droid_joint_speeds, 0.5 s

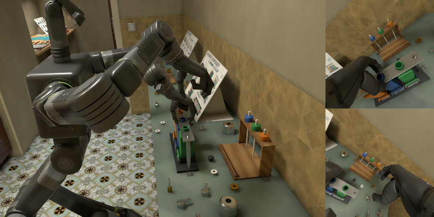R joints 122 53 -90 115 -97 86 -118, 458 -200 1143, 0 1 -100, 100 0 0, 50, tips 15 14 124, 24 79 125, 6 79 125, -10 40 66, -22 39 60. L joints 98 13 -93 110 56 -89 98, 442 -51 972, 0 -5 -100, -100 2 0, 36, tips 16 -21 124, 23 -71 126, 5 -71 125, -10 -43 56, -22 -41 51. Torso joints 278. Base. Camera 315 -964 1470, 5 90 -43, 99 -8 -7

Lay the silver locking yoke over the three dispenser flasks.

[0.00, 0.00, 0.00, 0.00, 0.00, 0.00, 0.00, 0.48, 0.000, 0.000, 0.000, 0.000, 0.000, 0.000, 0.000, 0.000, 0.000, 0.000, 0.000, 0.000, 0.000, 0.000, 0.000, 0.00, 0.00, 0.00, 0.02, 0.00, -0.01, 0.02, 0.78, -0.002, 0.000, -0.002, 0.000, 0.000, 0.000, 0.000, 0.000, 0.000, 0.000, 0.000, 0.000, 0.000, 0.000, 0.000, 0.000, 0.000, 0.000, 0.000]
